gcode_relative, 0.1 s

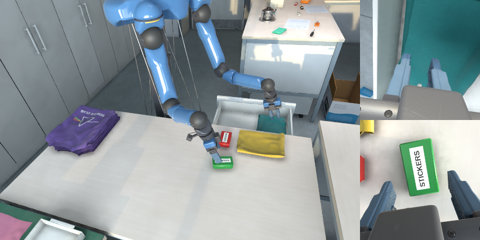R 552 -353 883, 30 22 -93, 58 -81 0, 77. L 633 184 776, 33 7 -94, -88 -34 -34, 28. Base. Camera 940 -1015 1713, -52 58 -63, 78 62 -8

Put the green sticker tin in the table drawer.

T1 G91 G1 X1.5 Y1.4 Z-2.9
T2 G91 G1 X-9.5 Y-12.7 Z17.5 A-1.3 B0.6 C-0.3 S36.9
